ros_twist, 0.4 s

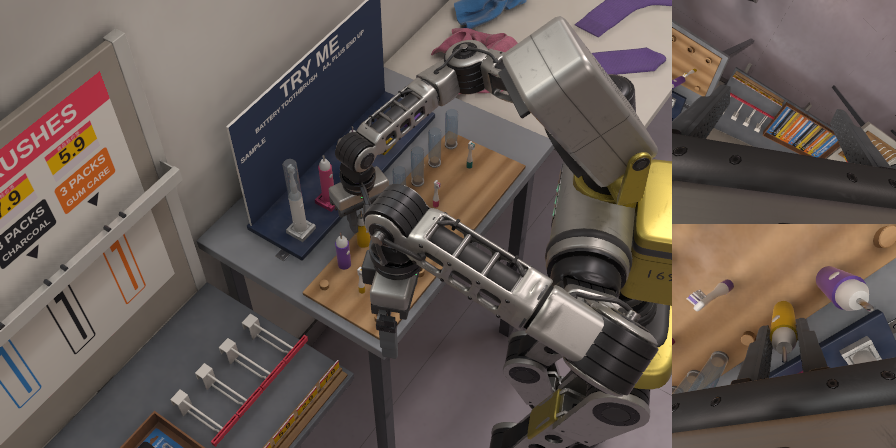R 487 -112 77, 0 0 -100, 72 69 0, 27. L 292 340 476, 0 0 -100, 0 100 0, 110. Base. Camera 114 1000 1514, 23 -59 -77, -96 -27 -8

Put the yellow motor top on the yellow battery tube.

right_twist: {linear: {x: 0.002, y: -0.015, z: 0.090}, angular: {x: 0.00, y: 0.00, z: 0.11}}
right_gripper: {position: 0.024}
left_twist: {linear: {x: 0.000, y: 0.000, z: 0.000}, angular: {x: 0.00, y: 0.00, z: 0.00}}
left_gripper: {position: 0.110}
cmd_vel: {linear: {x: 0.000, y: 0.000}, angular: {z: 0.000}}
